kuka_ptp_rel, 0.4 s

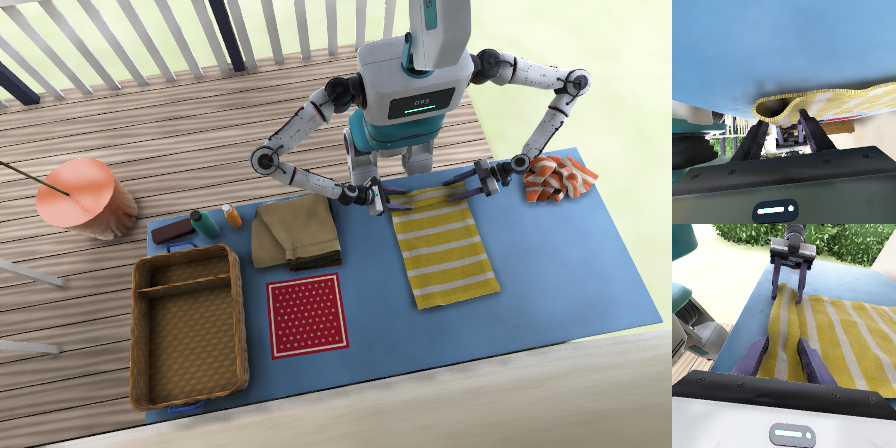R joints 68 64 -109 124 -50 16 -82, 310 -45 25, 5 87 -49, 100 -5 1, 58. L joints 62 73 -100 116 142 -37 -99, 314 119 25, -4 -87 -49, 100 -5 0, 58. Torso joints 330. Base. Camera 850 -400 1296, -37 6 -93, 22 98 -3

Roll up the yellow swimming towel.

R: PTP_REL {A1 -0.50, A2 0.51, A3 -0.30, A4 0.95, A5 -0.28, A6 -0.51, A7 -0.04}
R: GRIP(48.0)
L: PTP_REL {A1 -0.54, A2 0.99, A3 -0.12, A4 1.27, A5 -0.39, A6 0.55, A7 -0.26}
L: GRIP(48.3)
